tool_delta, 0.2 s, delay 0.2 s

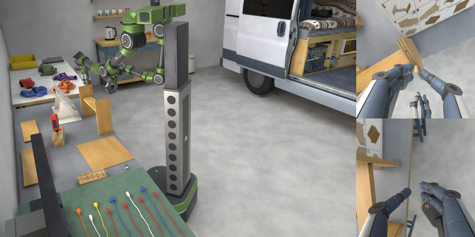R -581 834 2285, -28 96 3, 76 21 61, 17, tips 0 -18 145, 12 17 147, -12 17 146. L -758 740 2251, 2 100 0, 2 0 100, 12, tips 0 17 145, 12 -14 146, -12 -11 146. Base. Camera 1045, 0 43 90, 100 1 0

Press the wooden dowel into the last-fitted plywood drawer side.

R500500500500500500501t500499501i500500500m500499500 L501499496500500500505t500501500i500497500m500494501 B500500500
